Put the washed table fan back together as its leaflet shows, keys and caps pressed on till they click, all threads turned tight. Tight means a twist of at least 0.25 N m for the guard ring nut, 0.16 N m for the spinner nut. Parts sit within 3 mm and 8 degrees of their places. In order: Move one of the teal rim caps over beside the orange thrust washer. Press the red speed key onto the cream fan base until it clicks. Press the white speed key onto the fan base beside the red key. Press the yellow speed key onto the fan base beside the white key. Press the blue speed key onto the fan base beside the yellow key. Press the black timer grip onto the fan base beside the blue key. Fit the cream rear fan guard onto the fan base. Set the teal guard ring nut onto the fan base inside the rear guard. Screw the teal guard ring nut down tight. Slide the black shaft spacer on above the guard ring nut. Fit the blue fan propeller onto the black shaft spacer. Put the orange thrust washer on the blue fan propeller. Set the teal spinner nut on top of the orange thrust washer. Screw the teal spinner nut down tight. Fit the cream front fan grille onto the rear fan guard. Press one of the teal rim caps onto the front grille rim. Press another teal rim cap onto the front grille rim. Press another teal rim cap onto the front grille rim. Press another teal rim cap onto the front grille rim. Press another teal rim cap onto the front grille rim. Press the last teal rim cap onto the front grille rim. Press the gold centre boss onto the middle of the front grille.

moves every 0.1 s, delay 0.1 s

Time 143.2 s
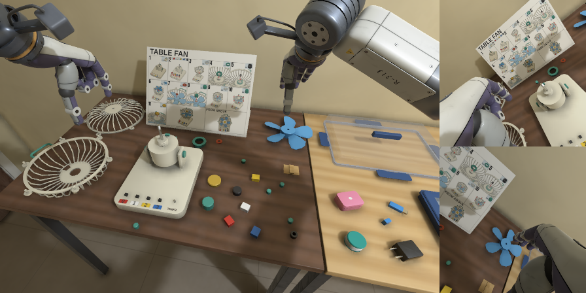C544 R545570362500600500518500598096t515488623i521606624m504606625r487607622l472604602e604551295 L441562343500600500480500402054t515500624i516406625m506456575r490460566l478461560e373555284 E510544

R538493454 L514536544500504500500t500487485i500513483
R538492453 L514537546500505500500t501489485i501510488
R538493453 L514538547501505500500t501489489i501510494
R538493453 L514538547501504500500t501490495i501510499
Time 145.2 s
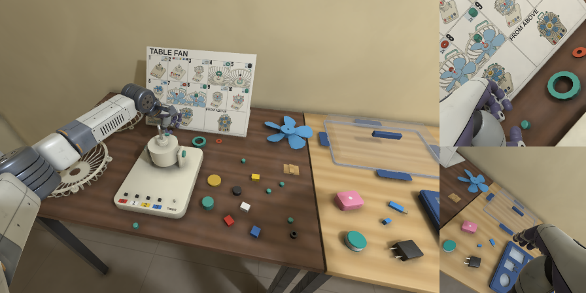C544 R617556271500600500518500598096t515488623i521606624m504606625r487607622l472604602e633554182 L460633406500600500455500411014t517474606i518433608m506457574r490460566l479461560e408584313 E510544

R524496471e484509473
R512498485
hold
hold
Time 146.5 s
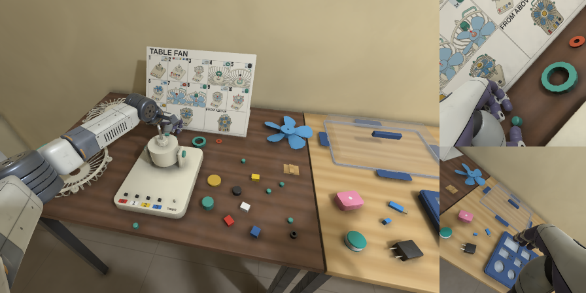C544 R623555264500600500518500598096t515488623i521606624m504606625r487607622l472604602e629556175 L460641406500600500455500411014t517474606i518433608m506457574r490460566l479461560e409586313 E510544

hold
Lt500499500i500501500
Lt500495500i500505500
hold
Li500505500
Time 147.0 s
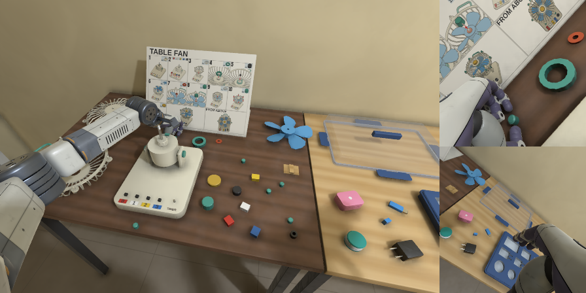C544 R623555264500600500518500598096t515488623i521606624m504606625r487607622l472604602e629556175 L460643406500600500455500411010t517471606i518435608m506457574r490460566l479461560e410587313 E510544

Li501505500
Lt501499500i501505500
Lt501503500i501505500
Lt500503500i500505500
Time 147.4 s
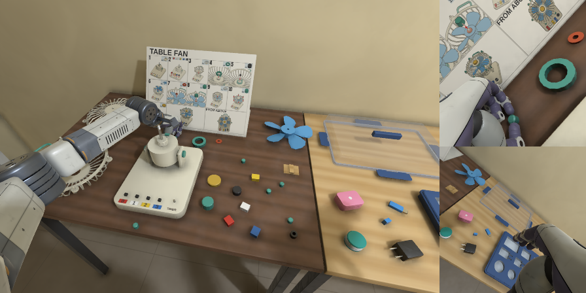C544 R623555264500600500518500598096t515488623i521606624m504606625r487607622l472604602e629556175 L460643406500600500455500411005t517469606i518440608m506457574r490460566l479461560e410587313 E510544

Li500505500
Li501505499
Lt500498500i500502499
Lt501495498i501503497m500500498r500500498l500499499
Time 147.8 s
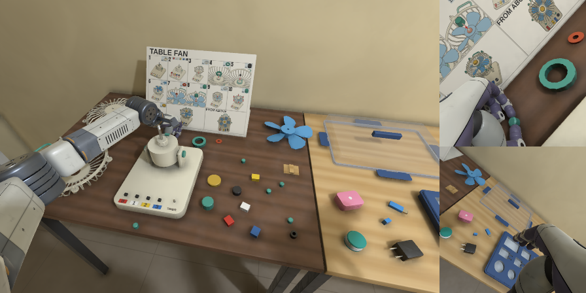C544 R623555264500600500518500598096t515488623i521606624m504606625r487607622l472604602e629556175 L460643406500600500455500411006t517472606i519446608m506457574r490460566l479461560e410587313 E510544

Lt501492497i501505496m500500497r500500497l501500497
Li501507496m500500497l501500497
Lt500493497i502509495m500500497r500500497l501500497
Li502510495m500500497r500500497l501500497
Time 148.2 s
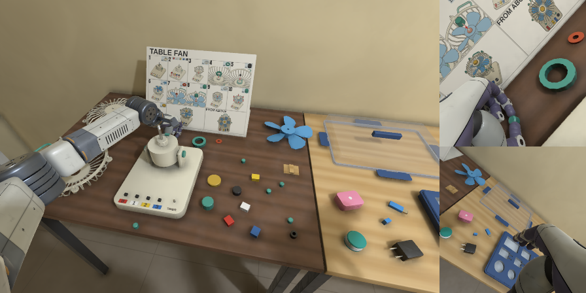C544 R623555264500600500518500598096t515488623i521606624m504606625r487607622l472604602e629556175 L460643406500600500455500411003t518468606i519444608m506457571r490460563l479461557e410587313 E510544

Lm500500497
Lm500500497r500500497l500500498
hold
Lm500500497r500499497l500499498
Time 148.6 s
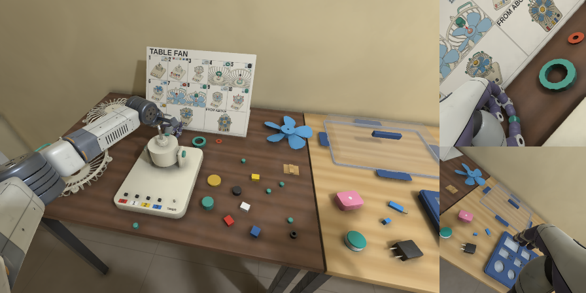C544 R623555264500600500518500598096t515488623i521606624m504606625r487607622l472604602e629556175 L460642406500600500455500411002t518467607i519443609m506456568r491460560l479461554e410587313 E510544

L500495500
L500485500m500500497r499499498l500499498
L505473499500498499500
L512464496500496499500
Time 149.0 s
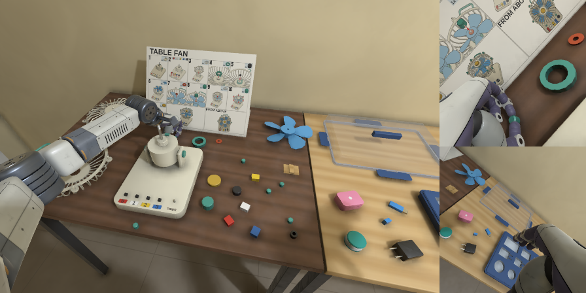C544 R623555264500600500518500598096t515488623i521606624m504606625r487607622l472604602e629556175 L460641406500600500455500411002t518467607i519443609m506456565r490459557l479460552e409586313 E510544

L527467491500494500500m500499499r500498499l500499499
L542478487500492501500
L555491483500492500500
L559498482500492500500
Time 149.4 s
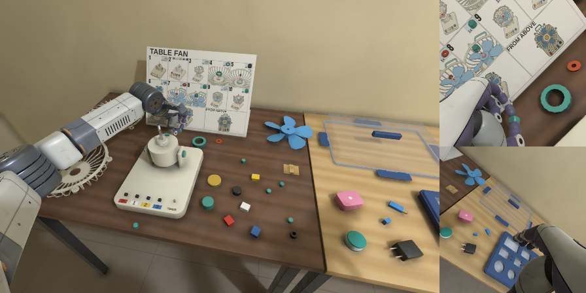C544 R623555264500600500518500598096t515488623i521606624m504606625r487607622l472604602e629556175 L472629402500600500463500407003t518467607i519443609m506456563r490457556l478459551e412584315 E510544

L559501482500492500500e529504511
L559504481499492500500e534504512
L558506482500492500500
L557510481500492500500
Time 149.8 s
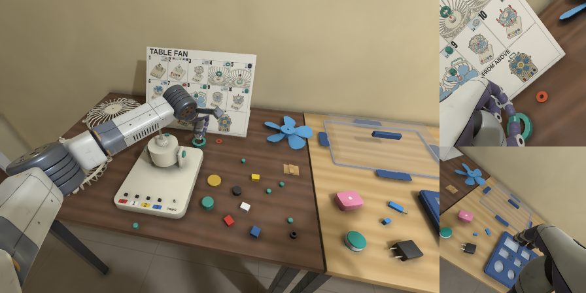C544 R623555264500600500518500598096t515488623i521606624m504606625r487607622l472604602e629556175 L491629396500600500472500404003t518467607i519443609m506455563r490457556l478459551e420585318 E510544

L545517485500493501500
L528524491500495500500
L511528497
L502527499500499500500
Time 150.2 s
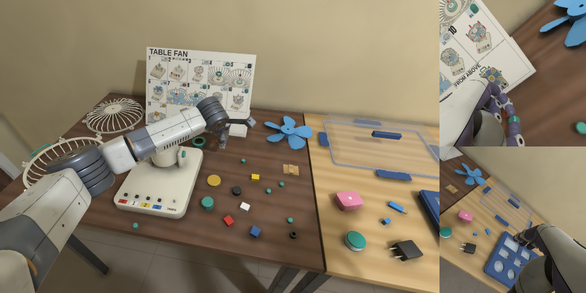C544 R623555264500600500518500598096t515488623i521606624m504606625r487607622l472604602e629556175 L508635390500600500480500402003t518467607i519443609m506455563r490457556l478459551e433590320 E510544

L500519500
L500510500
hold
hold
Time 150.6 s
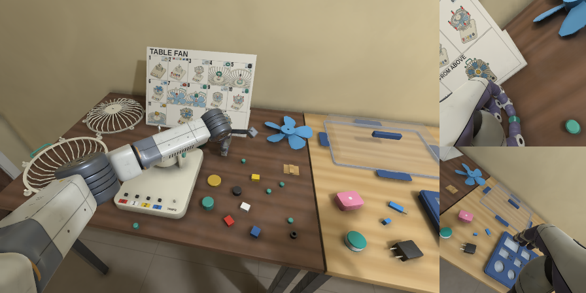C544 R623555264500600500518500598096t515488623i521606624m504606625r487607622l472604602e629556175 L509643390500600500481500402003t518467607i519443609m506455563r490457556l478459551e435593319 E510544

hold
R500500500 Lt500496498i501507496
Lt500499499i500502499
Lt500501500i500499500
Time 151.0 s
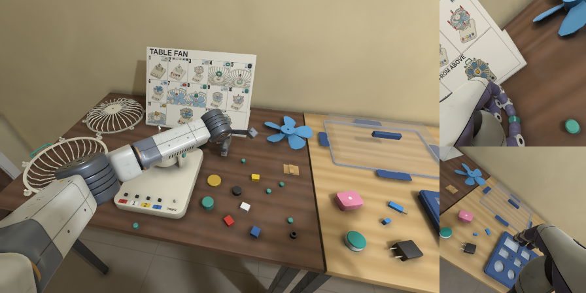C544 R623555264500600500518500598096t515488623i521606624m504606625r487607622l472604602e629556175 L509643390500600500481500402003t518467607i519443609m506455563r490457556l478459551e435593319 E510544

Lt500504500i500497500
Lt500506500i500494499m500500501
Lt499509500i498488498m500501505r500502503l501502503
Lt499504500i498491499m500500506r500502506l500502505
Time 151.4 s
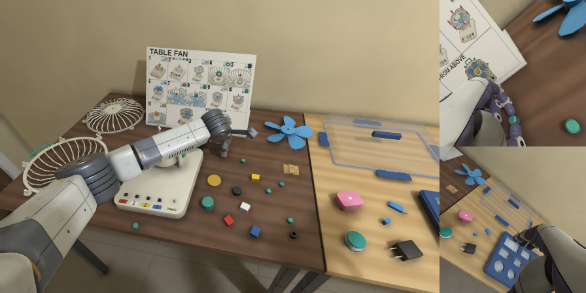C544 R623555264500600500518500598096t515488623i521606624m504606625r487607622l472604602e629556175 L509643390500600500481500402008t518471607i519440609m506455563r490457556l478459551e435593319 E510544

Lt499500500i499496500m500500506r500501504l500501504
Lm500500506r500500502l500501505
Li500501500m500501505r500500502
Ll501500504
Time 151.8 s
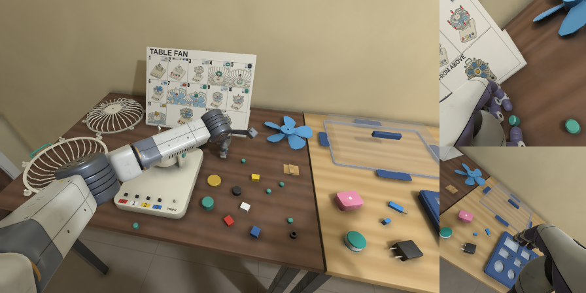C544 R623555264500600500518500598096t515488623i521606624m504606625r487607622l472604602e629556175 L509643390500600500481500402015t517474607i517432608m506456572r490459561l478461557e435593319 E510544

Lm500500502r500500502
Lr500500502
Lr500500502
L500496500r500500502
L500490500
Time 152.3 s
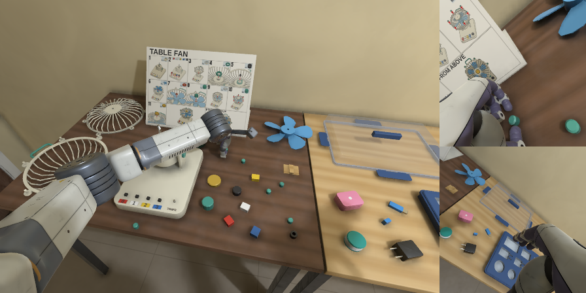C544 R623555264500600500518500598096t515488623i521606624m504606625r487607622l472604602e629556175 L509642390500600500481500402014t517473607i517432608m506457574r490459565l479461560e435593319 E510544

L500485500e497491504
L500484500
L500487500
hold
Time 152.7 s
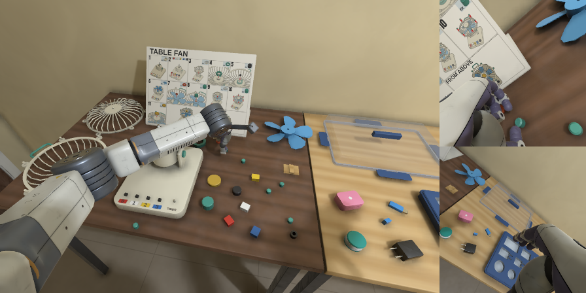C544 R623555264500600500518500598096t515488623i521606624m504606625r487607622l472604602e629556175 L509637390500600500481500402014t517473607i517432608m506457574r490459565l479461560e434590320 E510544

hold
hold
R500499500 L500499500
R500495500e500495500 L500495500e500494500
R500487500e500487499 L500486500e500486500
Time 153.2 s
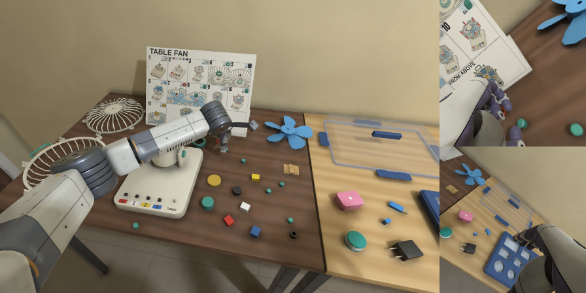C544 R623555264500600500518500598096t515488623i521606624m504606625r487607622l472604602e629556175 L509636390500600500481500402014t517473607i517432608m506457574r490459565l479461560e434590320 E510544

R500478500e500479501 L500477500e500479500
R500471500e502476503 L500471500e500475500
R500471500e502475503 L500471500e500474500
R500472500e501474502 L500472500e500473500
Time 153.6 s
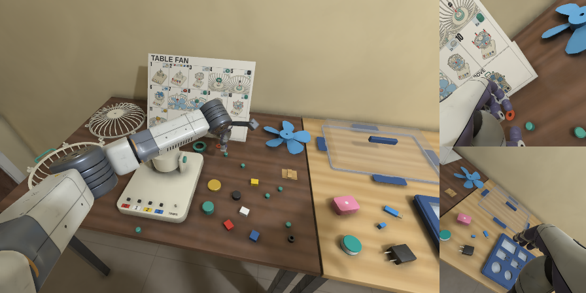C544 R623554264500600500518500598096t515488623i521606624m504606625r487607622l472604602e630556176 L509635390500600500481500402014t517473607i517432608m506457574r490459565l479461560e434589320 E510544

R500474500e499474499 L500475500e500474500
R500478500e498475497 L500479500e500476499
R500487500e497482495 L500487500e500483499
hold
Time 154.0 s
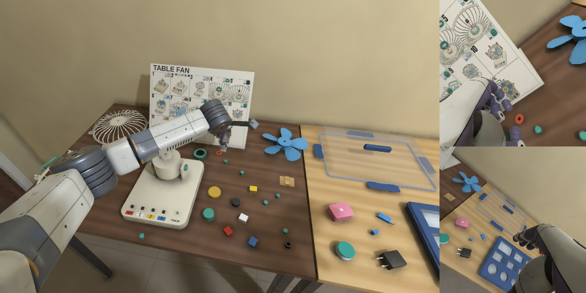C544 R623554264500600500518500598096t515488623i521606624m504606625r487607622l472604602e630557176 L509636390500600500481500402014t517473607i517432608m506457574r490459565l479461560e434591320 E510544

R500500500
hold
hold
hold
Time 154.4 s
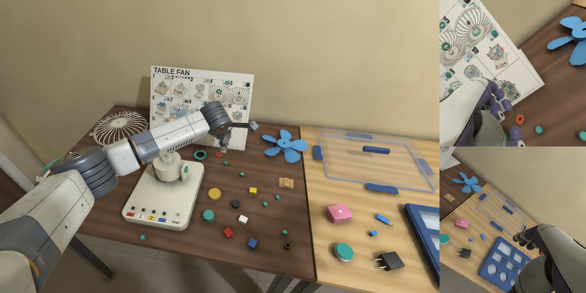C544 R623555264500600500518500598096t515488623i521606624m504606625r487607622l472604602e629556175 L509636390500600500481500402014t517473607i517432608m506457574r490459565l479461560e434590320 E510544

L500501485500513500500t500505500i500495500
L501503470500526500500
L500505458500536500500r500501501
L500504456500539499500
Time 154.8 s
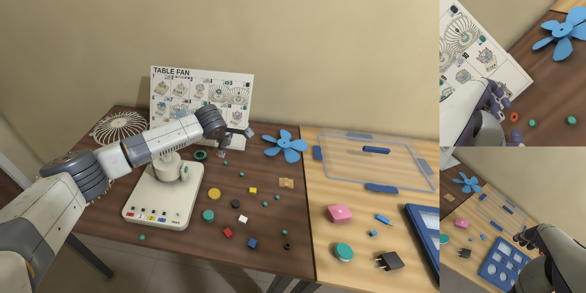C544 R623555264500600500518500598096t515488623i521606624m504606625r487607622l472604602e629556175 L509637381499600500456500410021t517478607i517428608m506456574r490459566l479461560e426591318 E510544

L500504455499540499500e467496490
L501505454499540500500e472494491
L502504454499541500500e478493493
L501505453499541500500
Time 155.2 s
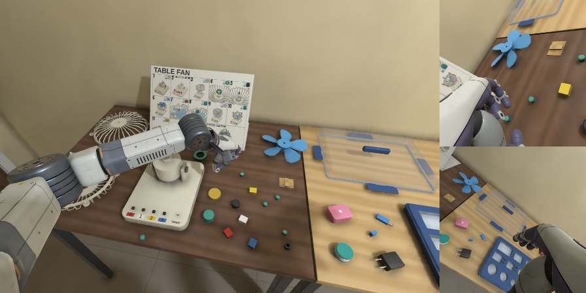C544 R623555264500600500518500598096t515488623i521606624m504606625r487607622l472604602e629556175 L509639364499600500417500444021t517478607i517427608m506456574r490460566l479461560e415590314 E510544

L501505454499541499500
L501505454499541499500
L501504456499541500500
L501504457499541500500
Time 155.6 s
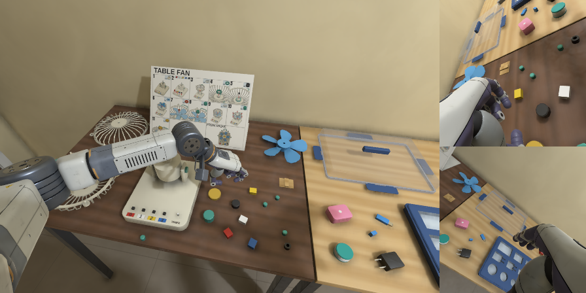C544 R623555264500600500518500598096t515488623i521606624m504606625r487607622l472604602e629556175 L509641349500600500401500486021t517478607i517427608m506456574r490460566l479461560e412589313 E510544

L501505461499541500500
L501505463499541500500
L501506467499541500500
L501506469499540500500
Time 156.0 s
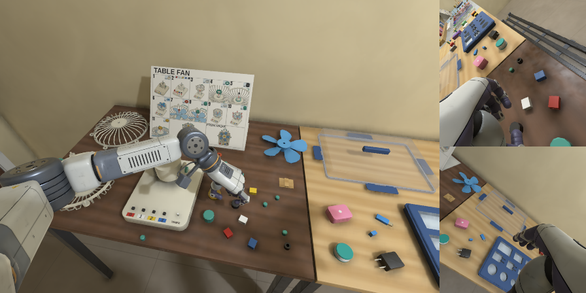C544 R623555264500600500518500598096t515488623i521606624m504606625r487607622l472604602e629556175 L510642333500600500410500544021t517478607i517427608m506456574r490460566l479461560e415591314 E510544

L501507469499533500500e516502506
L501509469499526500500e512502504
L501517474500523500500
L501523482500523500500
